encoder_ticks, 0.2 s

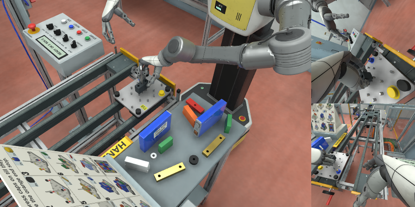R joints 44 65 -22 105 -96 82 -127, 564 -229 173, -25 46 -85, 96 -1 -29, 104, tips 9 -10 133, 25 112 135, 7 113 135, -11 113 131. L joints 91 51 -103 118 44 -28 22, 623 3 82, 42 3 -91, -7 100 0, 19, tips 16 -33 134, 25 -68 135, 7 -69 135, -12 -47 60. Torso joints 700. Base. Camera 1049 573 815, -41 -48 -78, -77 64 0
2547,2788,1801,3240,951,2986,602,104,9,-10,133,25,112,135,7,113,135,-11,113,131,3087,2623,879,3388,2552,1731,2297,19,16,-33,134,25,-68,135,7,-69,135,-12,-47,60,700,0,0,2048

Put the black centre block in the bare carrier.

2547,2789,1801,3241,951,2986,602,104,9,-10,133,25,112,135,7,113,135,-11,113,131,3061,2617,885,3381,2526,1727,2300,5,19,-57,126,24,-55,131,6,-58,130,-11,-46,61,700,0,0,2048
